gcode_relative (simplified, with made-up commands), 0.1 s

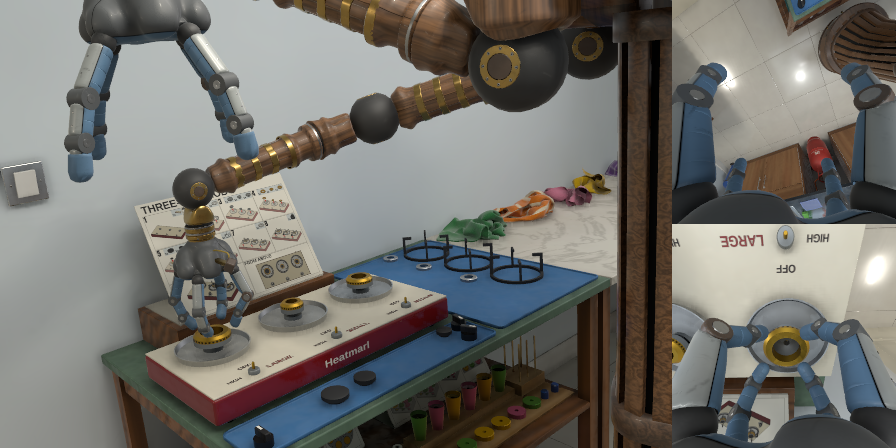R 757 178 139, 0 0 -100, 91 41 0, 69, tips 0 -43 178, 44 0 178, 0 45 179, -47 0 179. L 359 626 580, 0 0 -100, 0 -100 0, 195, tips 0 110 179, 110 0 179, 0 -110 179, -110 0 179. Base. Camera -171 1145 661, 51 -82 -25, -86 -51 -10

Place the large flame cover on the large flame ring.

T1 G91 G1 X-19.8 Y-1.2 Z3.1 A0.0 B0.0 C0.0 S70.1
T1 M100 (thumb) 0.0 2.4 0.5
T1 M100 (index) -1.5 0.0 0.5
T1 M100 (middle) 0.1 -1.2 1.0
T1 M100 (ring) 0.7 0.0 0.9
T2 G91 G1 X-0.1 Y-0.4 Z0.2
